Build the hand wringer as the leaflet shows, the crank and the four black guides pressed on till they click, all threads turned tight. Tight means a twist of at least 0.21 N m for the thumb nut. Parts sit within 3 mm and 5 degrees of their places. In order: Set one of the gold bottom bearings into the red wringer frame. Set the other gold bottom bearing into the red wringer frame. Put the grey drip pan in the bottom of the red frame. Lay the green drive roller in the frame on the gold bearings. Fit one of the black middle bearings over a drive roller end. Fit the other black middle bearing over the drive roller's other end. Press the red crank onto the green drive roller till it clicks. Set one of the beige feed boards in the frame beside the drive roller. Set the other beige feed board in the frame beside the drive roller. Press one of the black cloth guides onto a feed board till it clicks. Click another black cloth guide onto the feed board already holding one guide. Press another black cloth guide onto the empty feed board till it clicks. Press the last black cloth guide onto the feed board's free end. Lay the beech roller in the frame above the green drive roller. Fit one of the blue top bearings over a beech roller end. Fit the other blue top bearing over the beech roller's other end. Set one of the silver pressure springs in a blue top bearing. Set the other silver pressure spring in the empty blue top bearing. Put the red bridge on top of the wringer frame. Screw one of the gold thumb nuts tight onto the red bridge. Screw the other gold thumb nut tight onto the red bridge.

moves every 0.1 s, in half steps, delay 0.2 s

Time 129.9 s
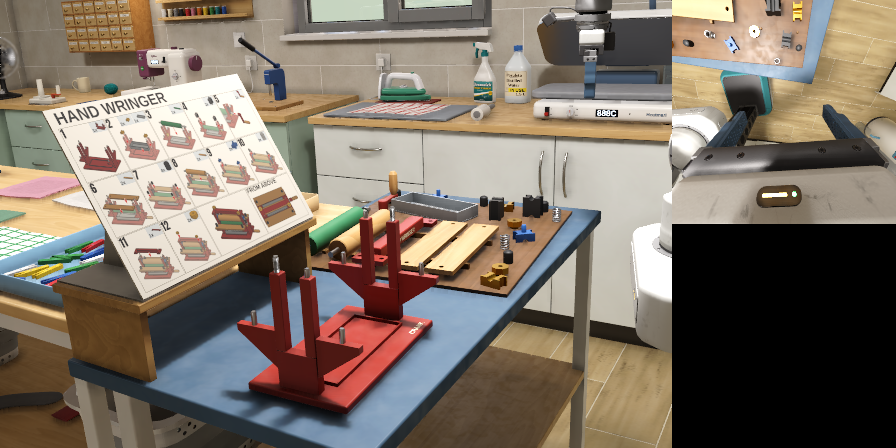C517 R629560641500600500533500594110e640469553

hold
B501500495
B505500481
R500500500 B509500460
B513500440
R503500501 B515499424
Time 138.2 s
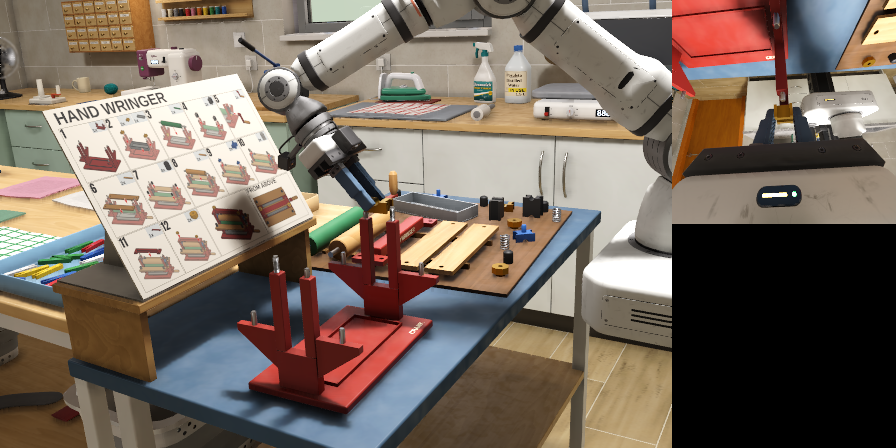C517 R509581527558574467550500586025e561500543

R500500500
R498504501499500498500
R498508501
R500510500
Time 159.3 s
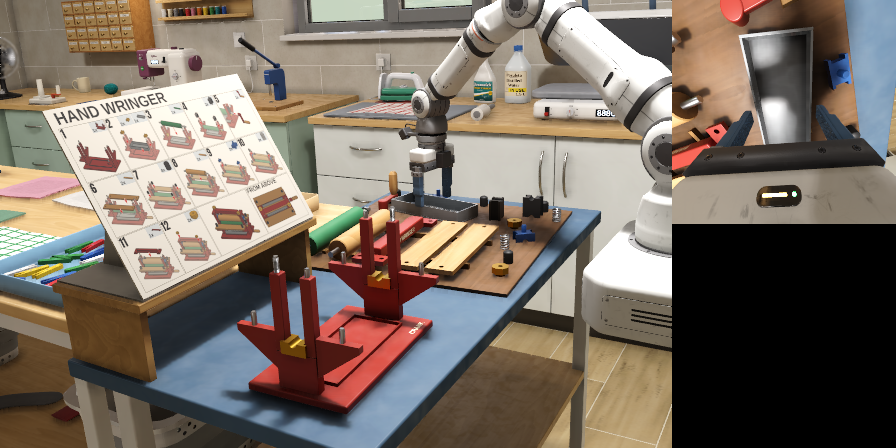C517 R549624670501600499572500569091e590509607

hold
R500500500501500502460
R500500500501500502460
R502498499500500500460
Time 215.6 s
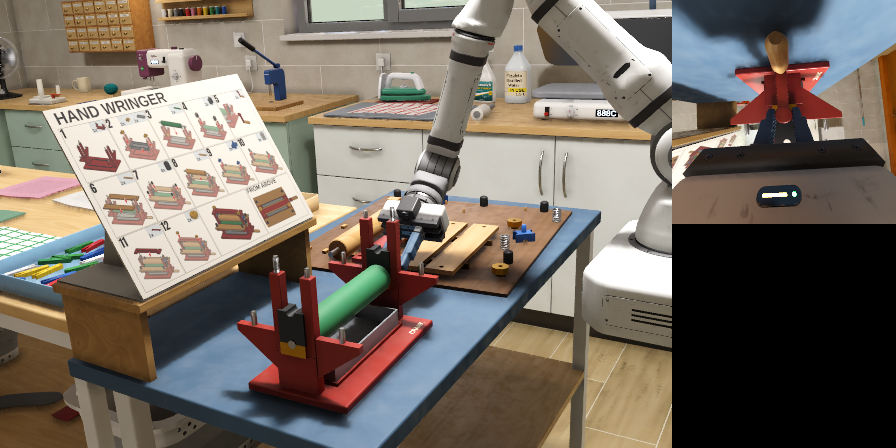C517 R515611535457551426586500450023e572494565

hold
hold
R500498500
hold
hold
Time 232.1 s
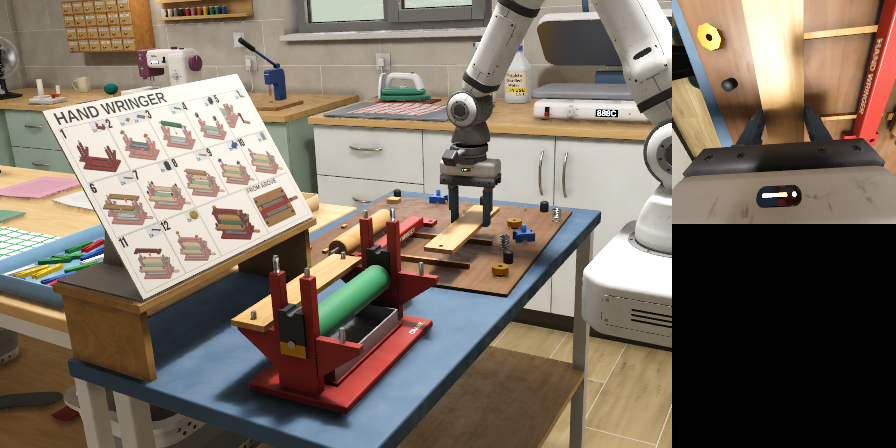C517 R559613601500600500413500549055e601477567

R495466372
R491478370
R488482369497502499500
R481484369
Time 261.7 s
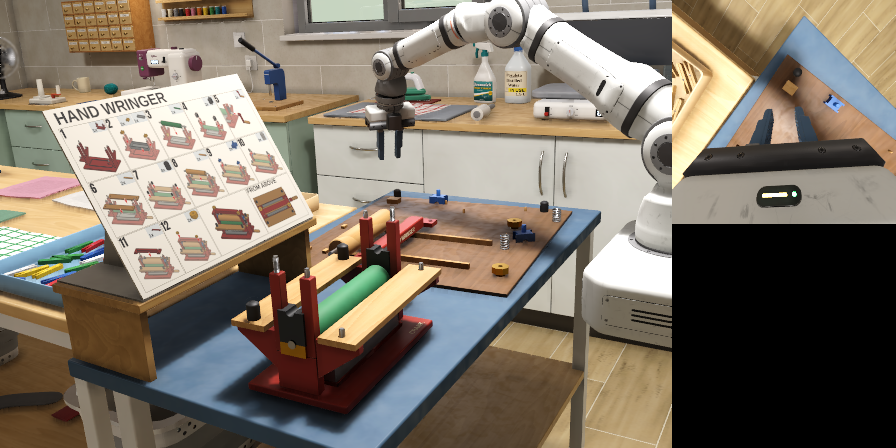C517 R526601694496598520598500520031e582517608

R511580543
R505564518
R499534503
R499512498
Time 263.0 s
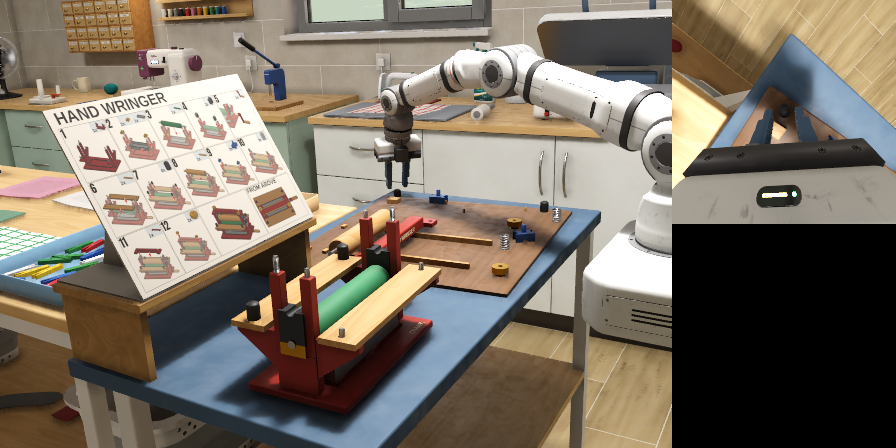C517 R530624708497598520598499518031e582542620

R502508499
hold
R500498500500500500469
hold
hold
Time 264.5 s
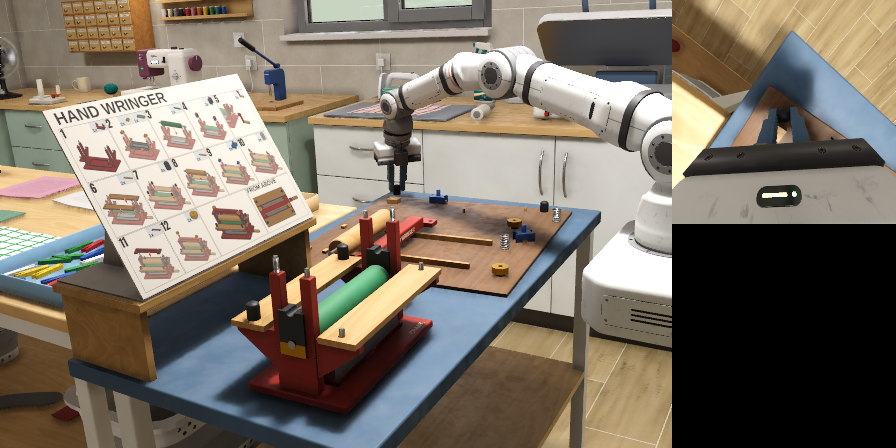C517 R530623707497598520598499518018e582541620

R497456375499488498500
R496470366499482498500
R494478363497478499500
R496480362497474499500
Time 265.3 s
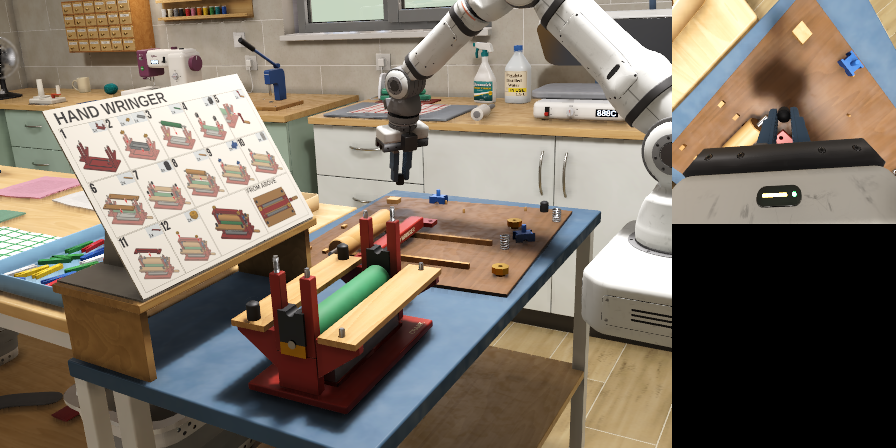C517 R529606660493598520592499540018e587497592

R493480361498458501500
R493480361500456500500
R495478360499454498500
R494478363497454499500
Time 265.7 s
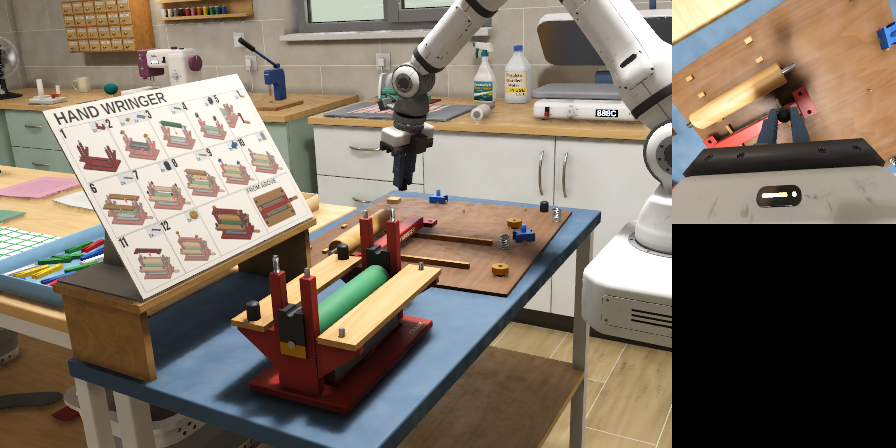C517 R528602632487598517577499564018e591485576

R493480361497454499500
R493480361498456501500
R493478361498458501500
R493478361497460499500
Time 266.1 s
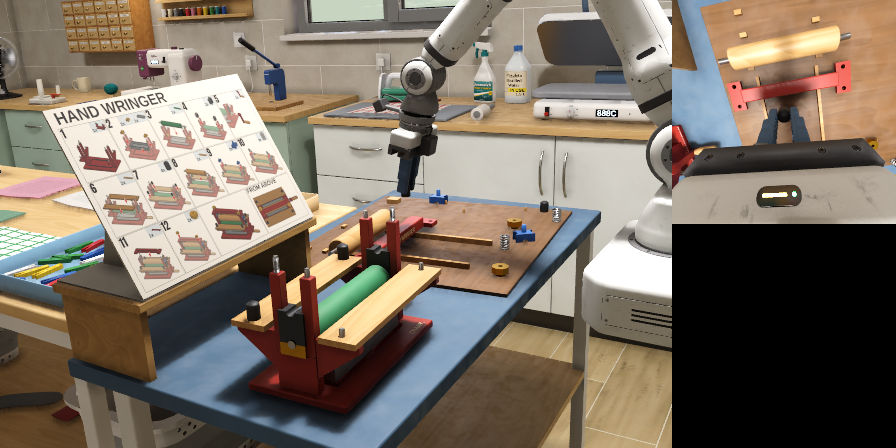C517 R527597604483598512553499585018e597477561

R493478361499460498500
R493480361499464498500
R495478360497468499500
R495478360497472499500
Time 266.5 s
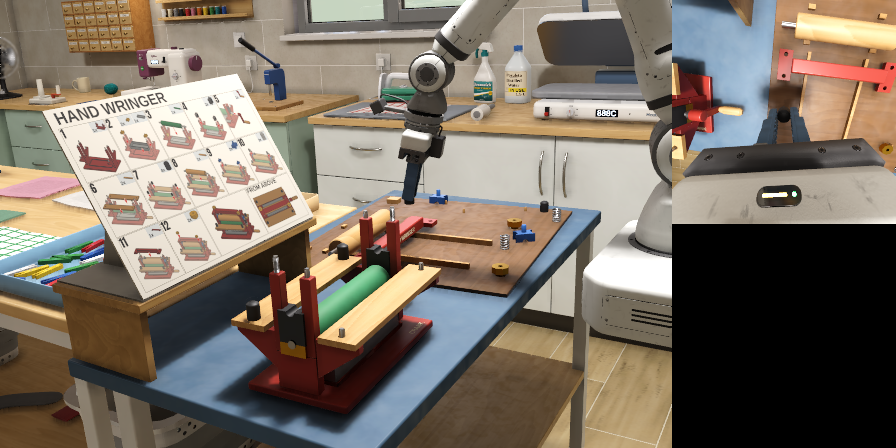C517 R526593576480598507527499596018e604472550

R493478361498476501500
R493482361498482501500
R494492363497488499500
R493512373497492499500
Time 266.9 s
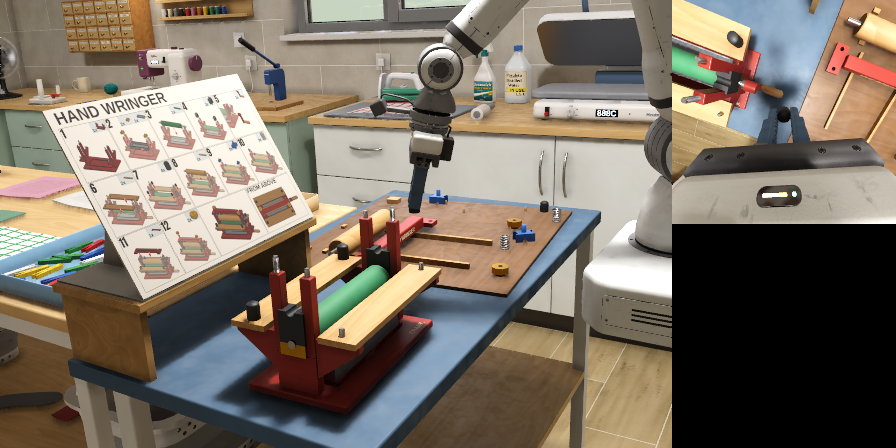C517 R526588547479598503507499600018e609470541

R492534393
R494550432
R495552470
R497534492
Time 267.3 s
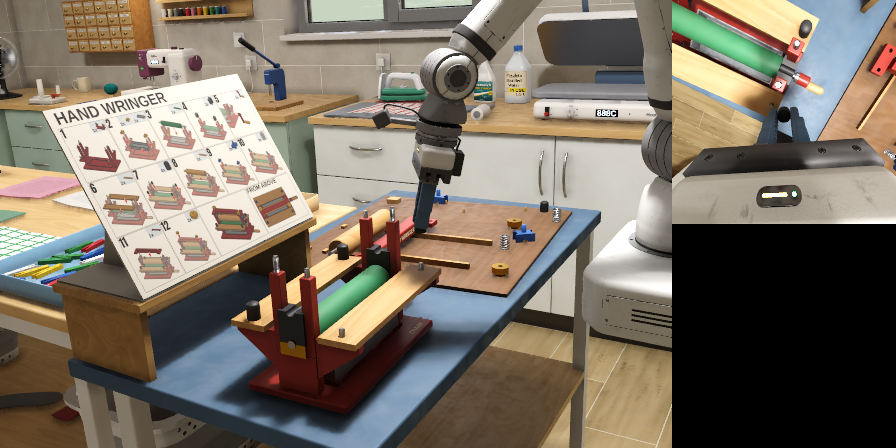C517 R525590522479598501500499600018e607471534

hold
R499500498
hold
hold
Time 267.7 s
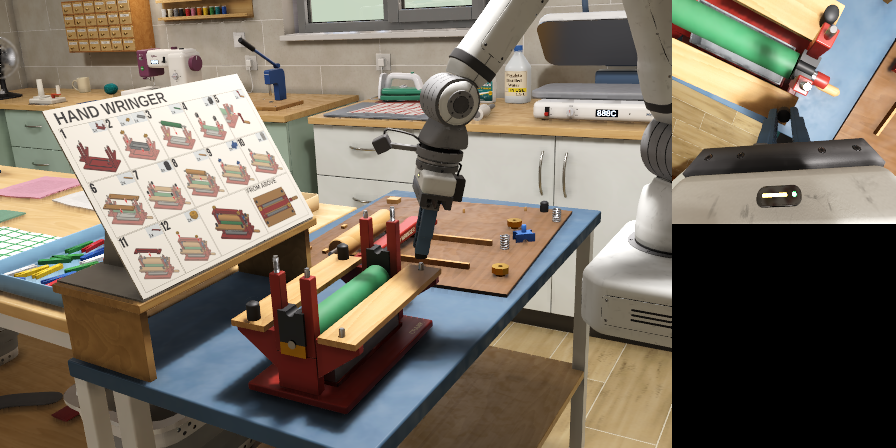C517 R525597518479598500501500600018e601473532

hold
R500506500
R498512501
R498516501
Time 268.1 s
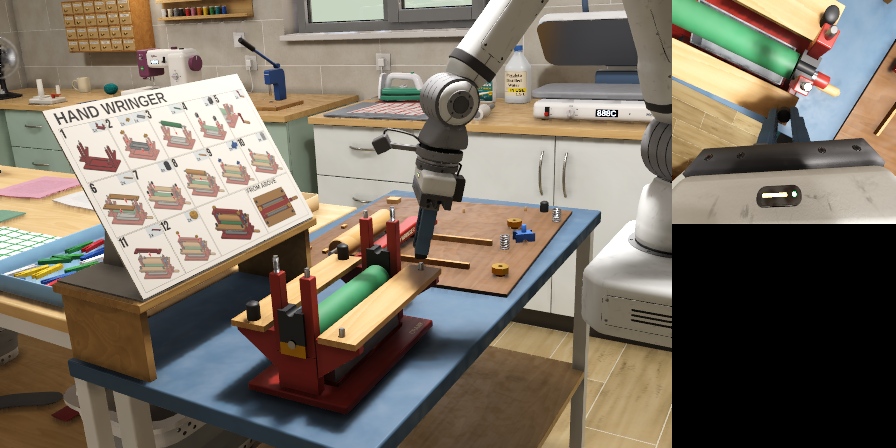C517 R525597518479598500501500600018e601473532

R501514502
R501514502
R500514500
R500516500
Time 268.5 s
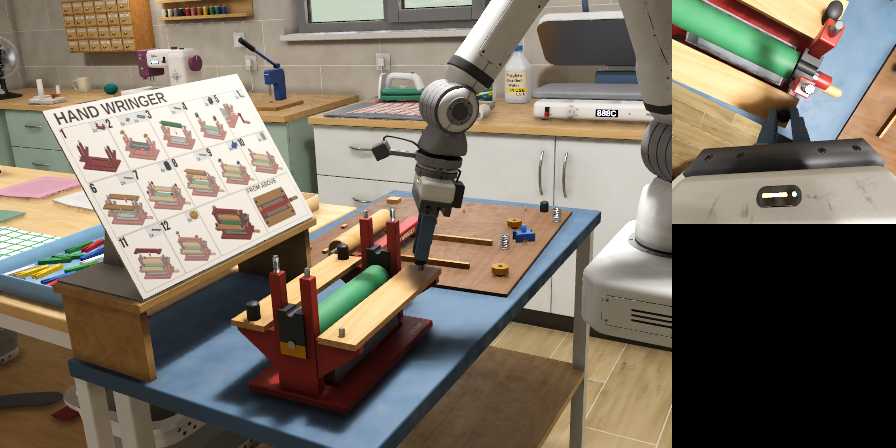C517 R525600518480598500501500600018e599474531

R500516500
R500516500
R500522500
hold
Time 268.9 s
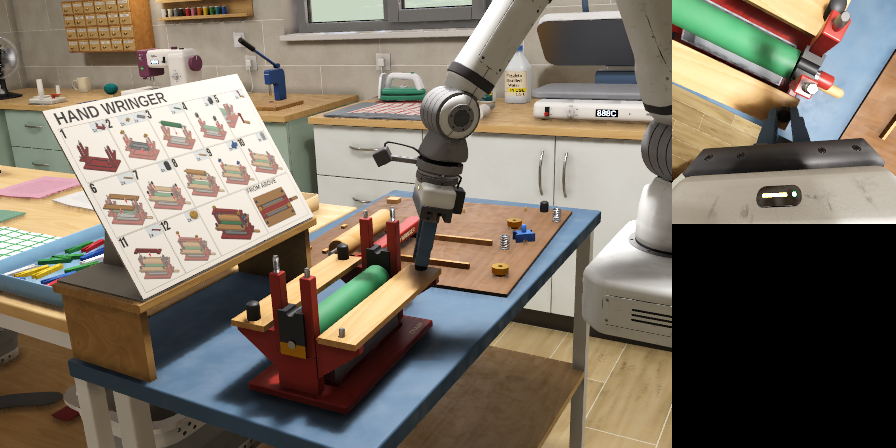C517 R525602518479598500501500600018e598474531

R498522501
hold
hold
R498510501
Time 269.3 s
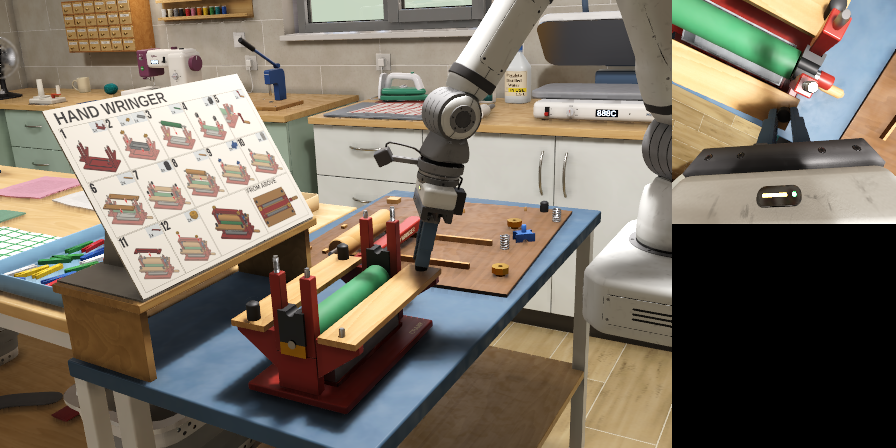C517 R525602518478598500501500600018e597475531

R500502500
R500498500
R498496501
R498494501
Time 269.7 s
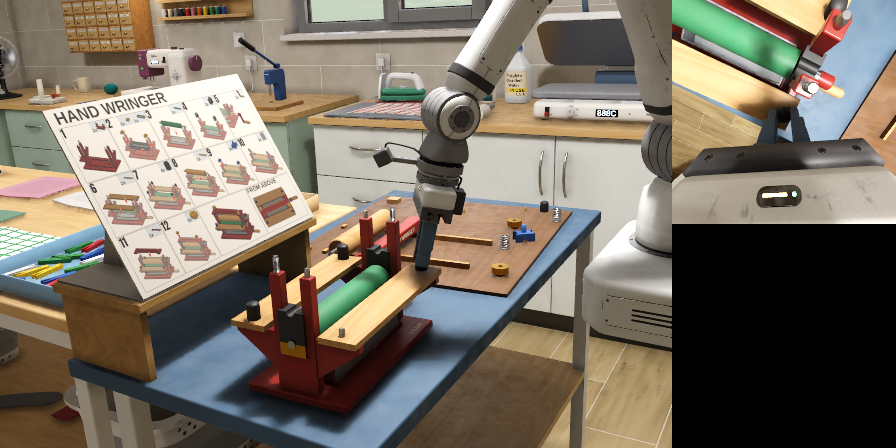C517 R525602518479598500501500600018e598475531

hold
hold
R500500500
hold
hold
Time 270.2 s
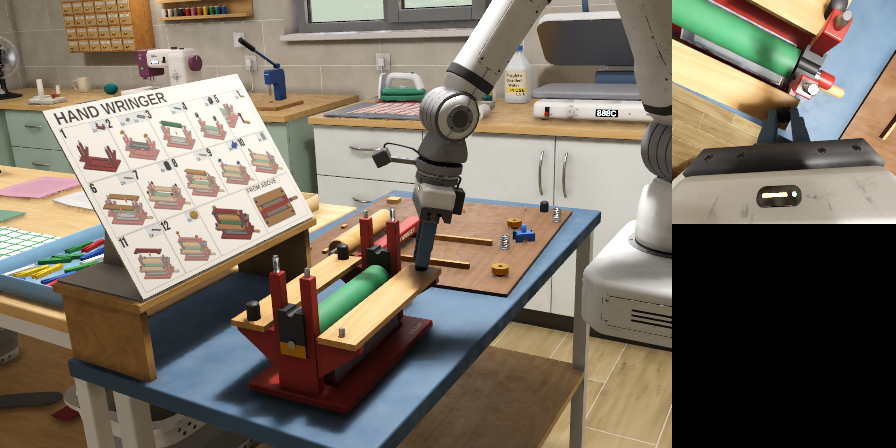C517 R525602518480598500500500600018e597475531

hold
R500500500500500500510
hold
hold
hold
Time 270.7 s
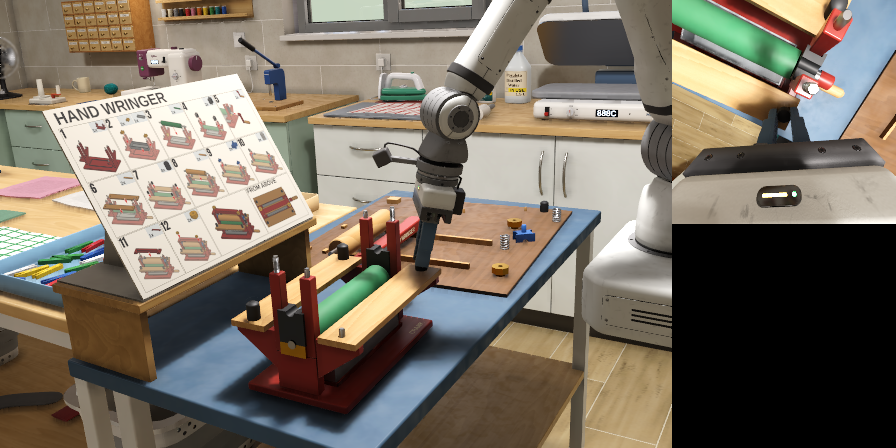C517 R525602518479598500501500600018e597475531

hold
hold
R502468503
R507440510500500500504
R527430542500502500500
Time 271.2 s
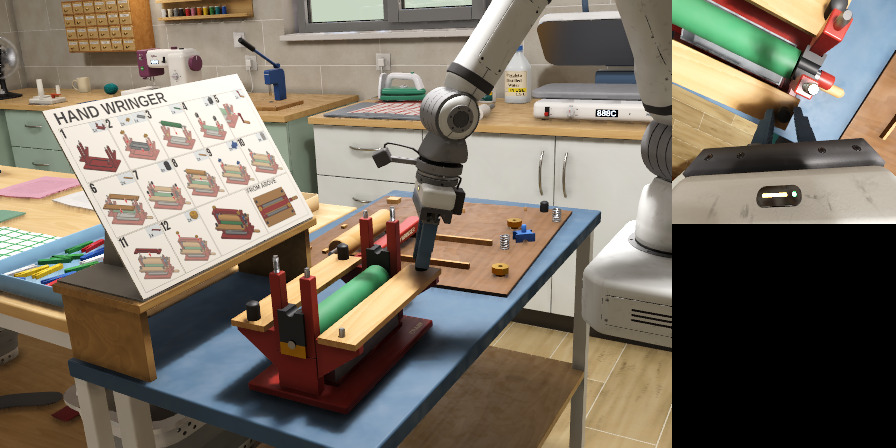C517 R525602518480598500501500600028e597475531

R548446576499506498500
R562472605501514497500
R571496616501522497500
R574510621501530497500
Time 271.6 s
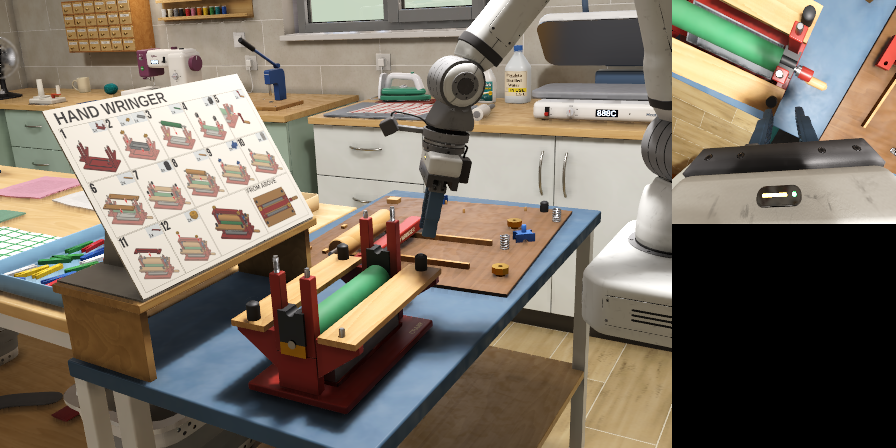C517 R529591526480598500502500600032e610470536

R576516623499536496500
R576518623500544493500
R576518623500548493500
R576518623500554493500
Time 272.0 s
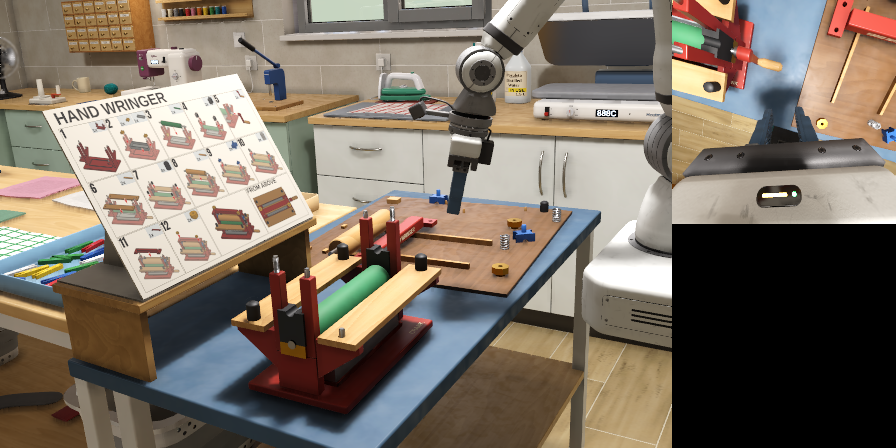C517 R544591550482598503521501598032e621468541

R578518623497558492500
R577516622497560492500
R577516622497562492500
R577518622496562493500
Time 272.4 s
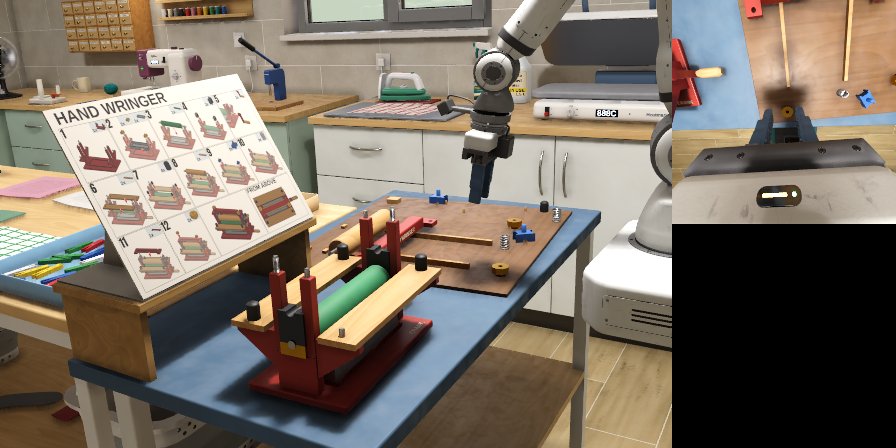C517 R559594575488599506555501584032e624468544

R577518622496562493500
R576516623495560496500
R577516622495558496500
R577518622495554496500
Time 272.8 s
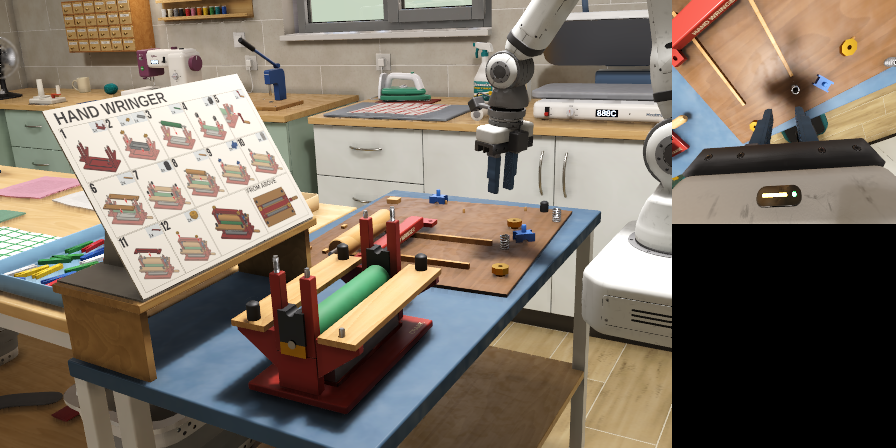C517 R574598600495600506585501553032e621469553

R574518621495550496500
R574516621496544498500
R574516621496538498500
R574522621499530498500
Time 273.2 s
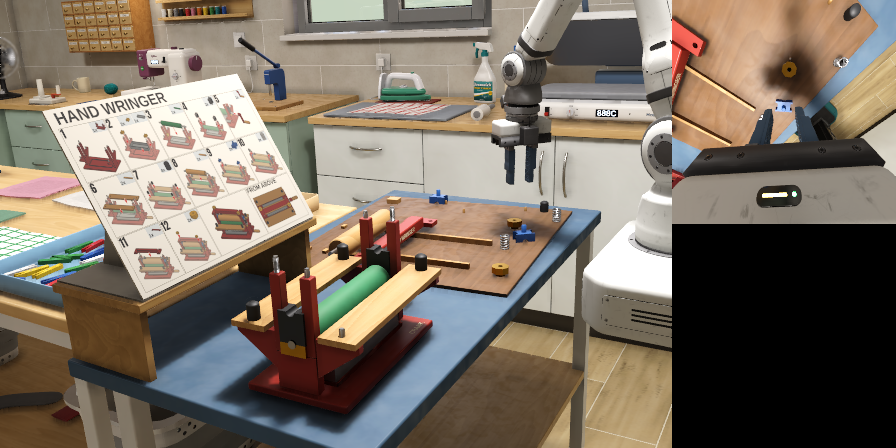C517 R589601624499600502598501518032e620472568

R572530620499524498500
R566544608499514498500
R555560591
R534566556502502499500
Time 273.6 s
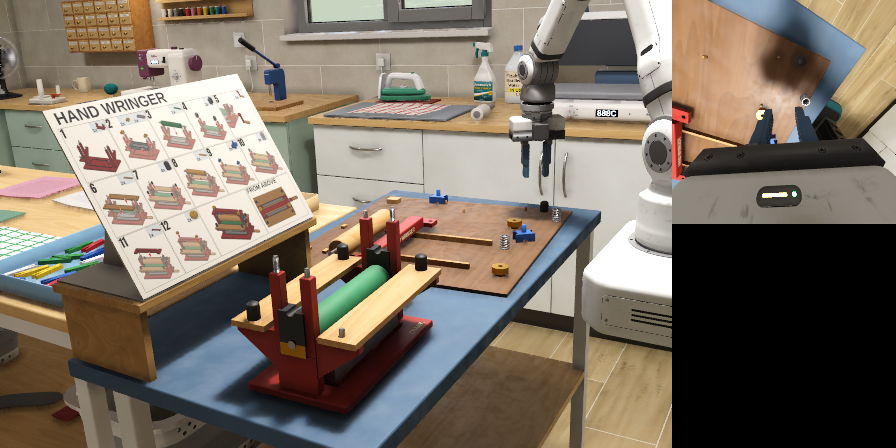C517 R604605648500600500600500495032e622479585

R515560526
R503536508
hold
R501502502
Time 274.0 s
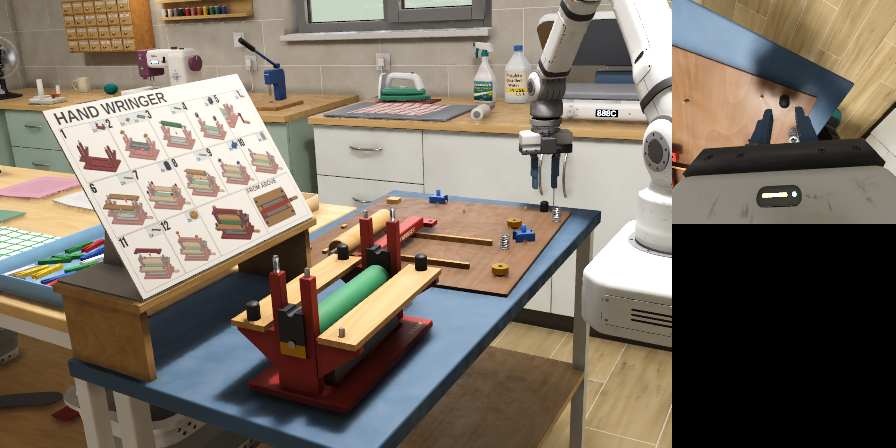C517 R612617661500600499600500493032e624488600

hold
R500504500
R502520499
R501536497500502500500
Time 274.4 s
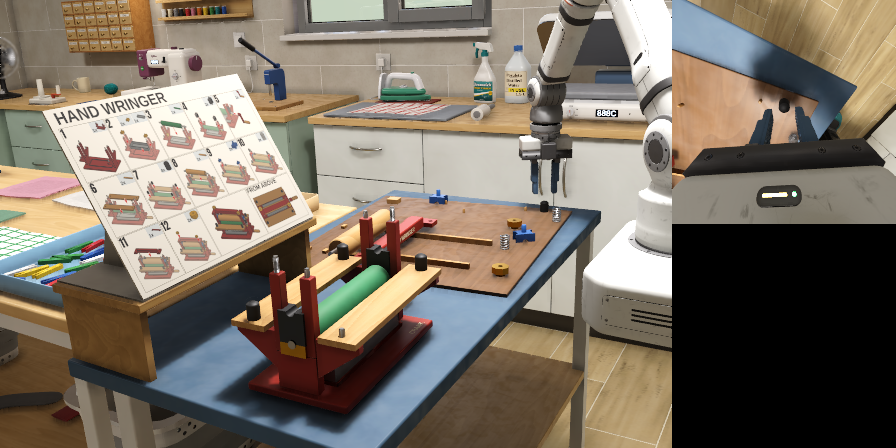C517 R612619661500600500600500493032e624489601

R500540500
R500534500
R500520500
hold
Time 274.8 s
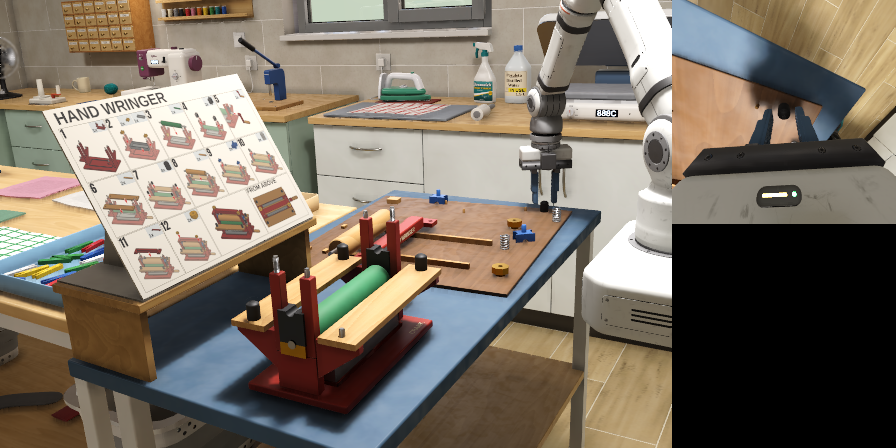C517 R612626661500600500600500492032e623492604

hold
R500498500500500500468
hold
R500500500
hold
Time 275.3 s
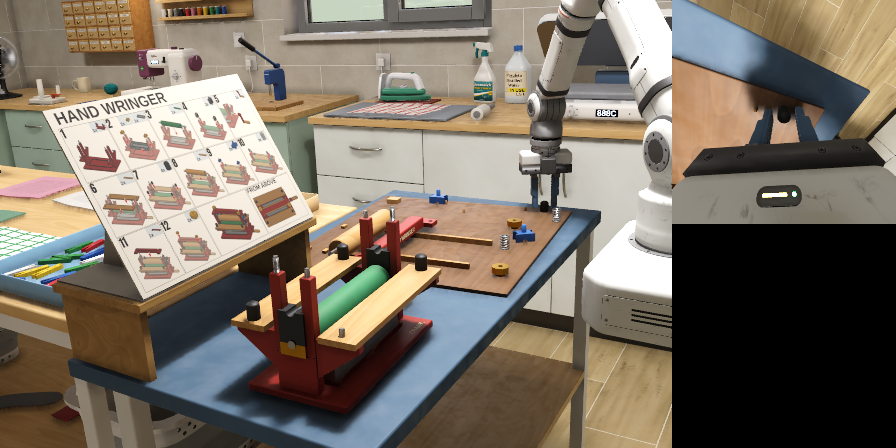C517 R612627661500600500600500492032e623493606

hold
hold
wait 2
R498474497
R493448490
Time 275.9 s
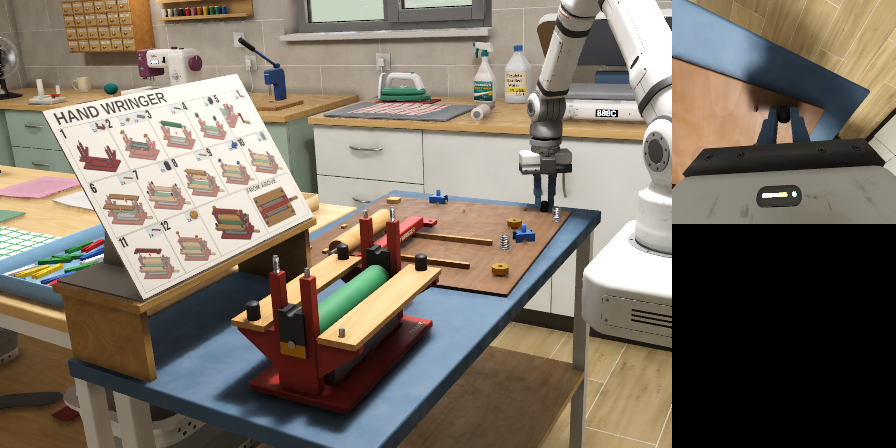C517 R612627661500600500600500492018e623493606

R481430467
R465432439500498500500
R446444414500494500500
R435460394500490500500
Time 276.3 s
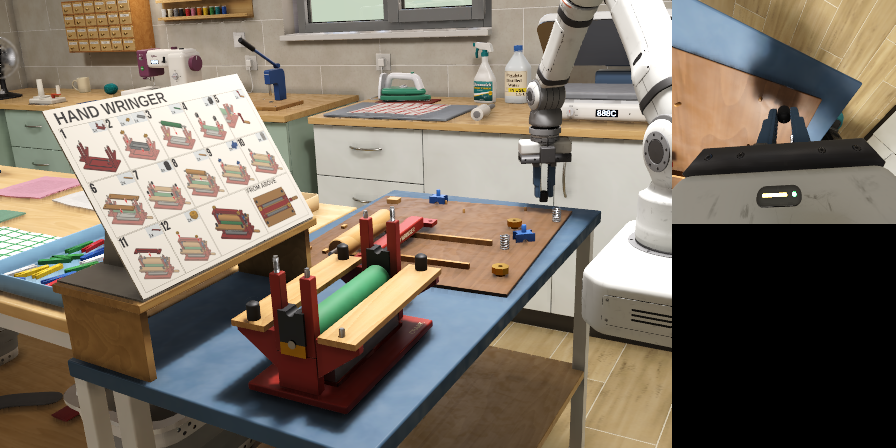C517 R610619658500600500600500492018e623488599

R430474386498484501500
R429480384498480501500
R429484384498474501500
R428484382498470501500
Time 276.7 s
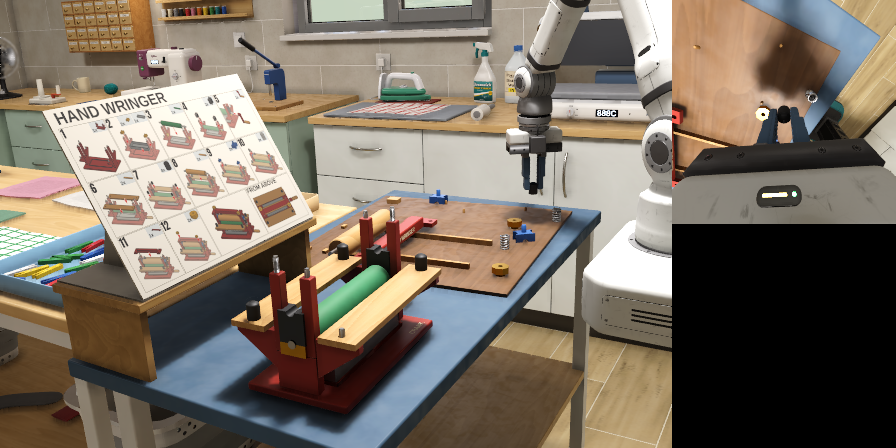C517 R598610638500600501600500498018e619478582

R428484382497464499500
R428484382497462499500
R428484382498458501500
R428484382498456501500
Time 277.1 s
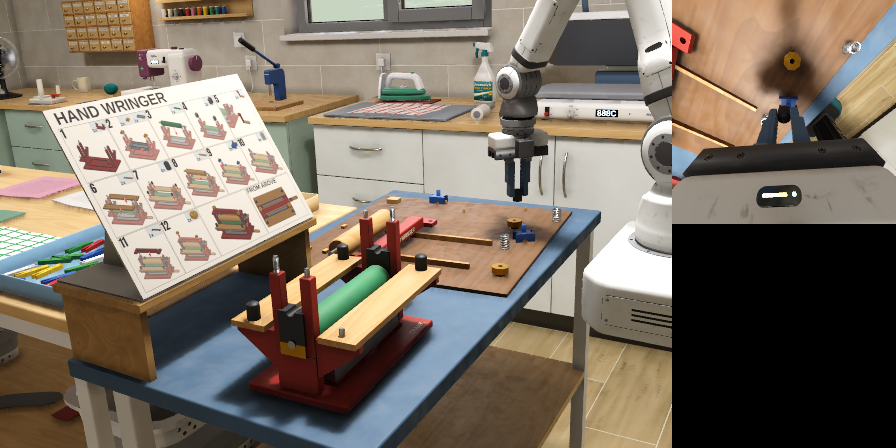C517 R584606614501600500598499519018e616473567

R428484382498454501500
R426484383498452501500
R426484383498450501500
R426484383498448501500
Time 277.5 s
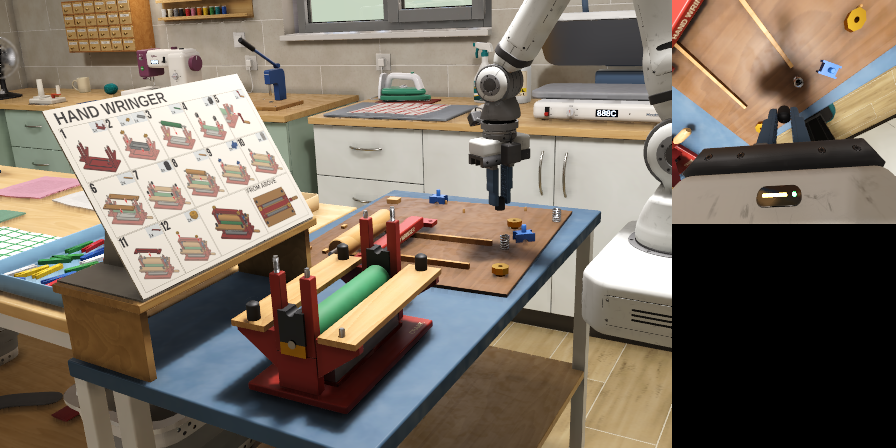C517 R570603590501600501588499547018e615470555

R426484383498448501500
R425482382497448499500
R425482382497448499500
R425484382498450501500
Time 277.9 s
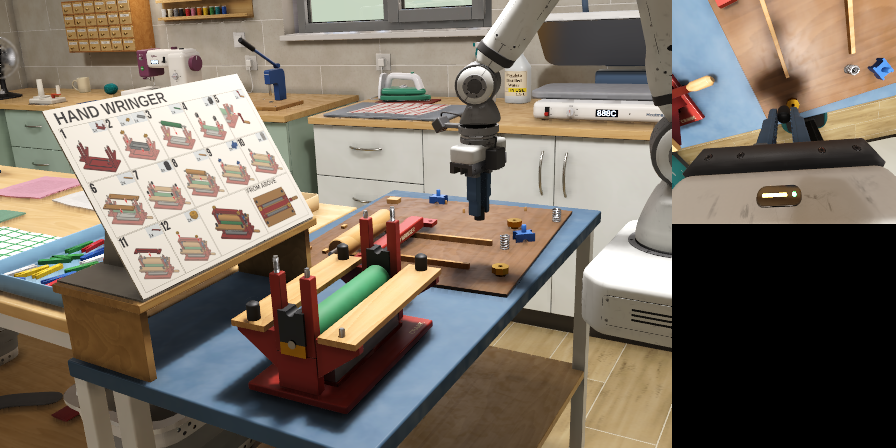C517 R555599567501600501566499575018e613470547

R426484383498450501500
R428484382498452501500
R425482382497454499500
R425482382497456499500
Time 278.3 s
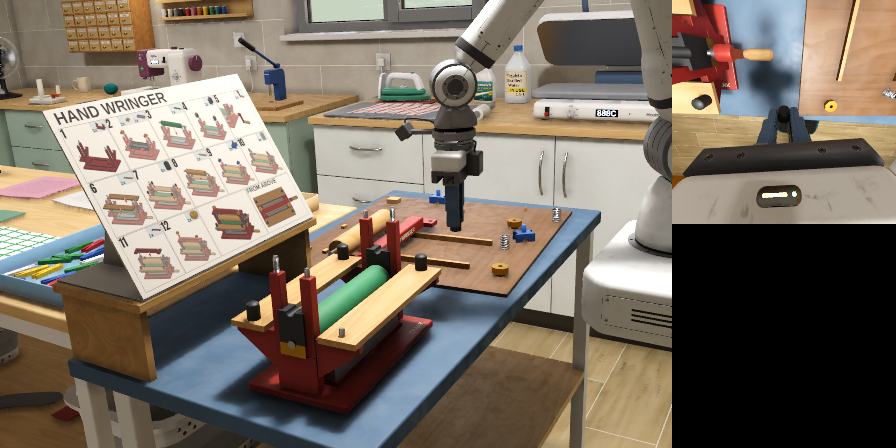C517 R541596543501600501536499593018e607471540

R425482382498458501500
R425484382498460501500
R425484382498464501500
R425484382498470501500
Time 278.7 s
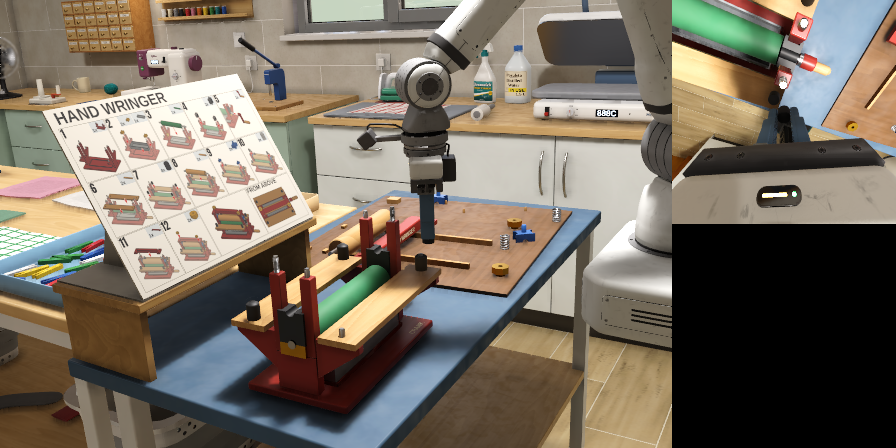C517 R526592519501600501506499600018e598474532

R427482381498474501500
R428484382500478500500
R428488382500484500500
R428496387498490501500
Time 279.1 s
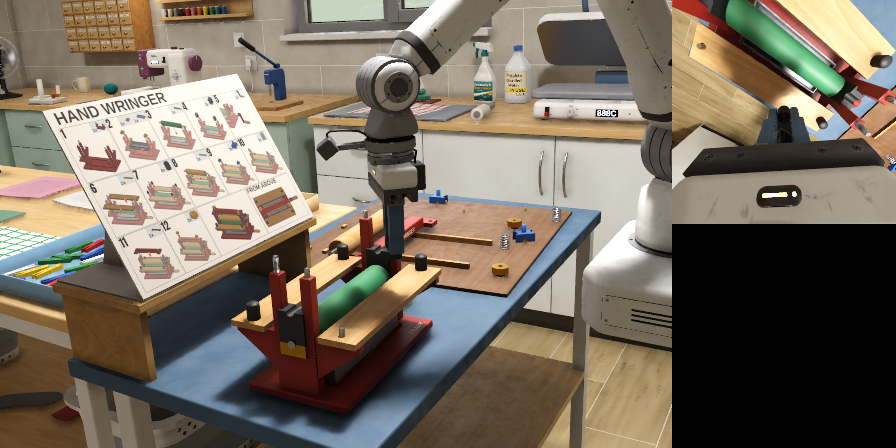C517 R512589495500600500483500599018e587481522

R435516397
R446536414498498501500
R466552444
R484552475
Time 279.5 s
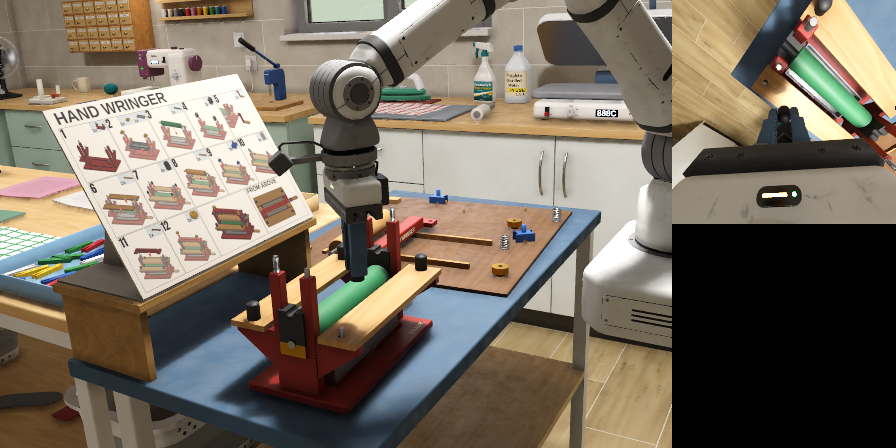C517 R498588472501600501475500597018e575493509

R497534495
hold
hold
hold
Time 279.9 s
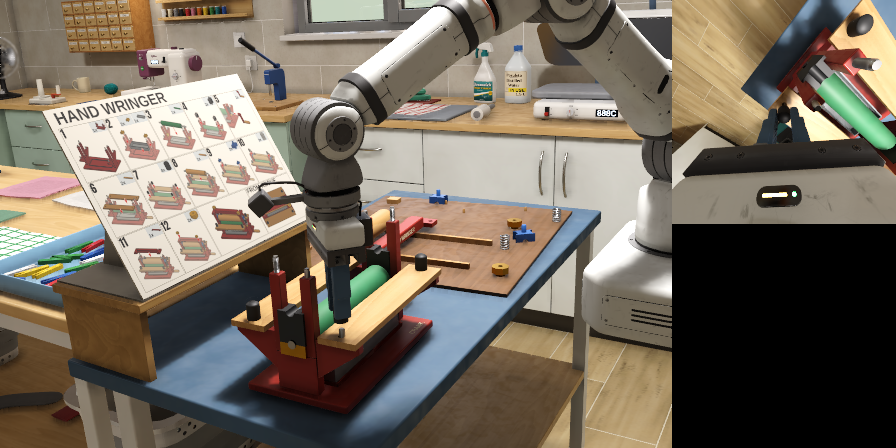C517 R493598464500600500475500597018e569501504

hold
hold
R501506502
R501512502
R500516500
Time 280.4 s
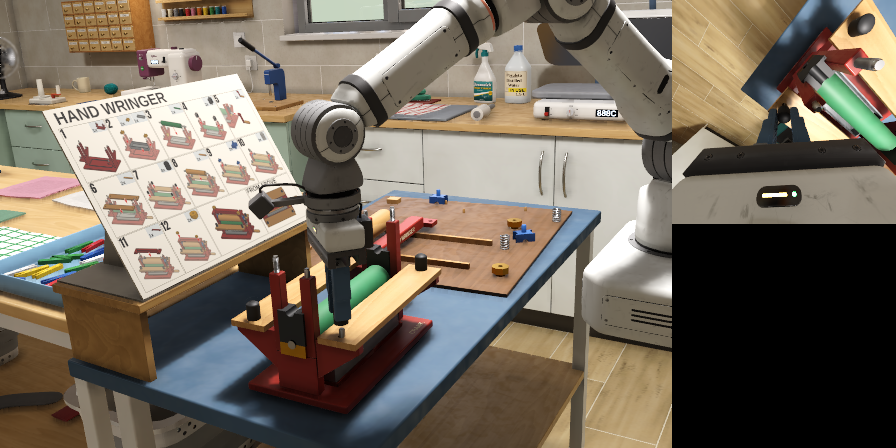C517 R493598464500600500475500597018e569501504

R498514501
R500514500
R500514500
R500514500
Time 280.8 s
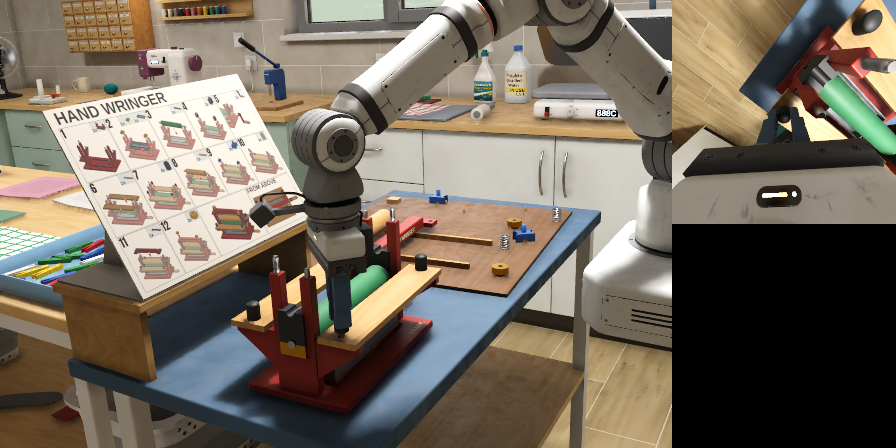C517 R493601464500600500475500597018e568502504

R500514500
R500518500
R500524500
hold
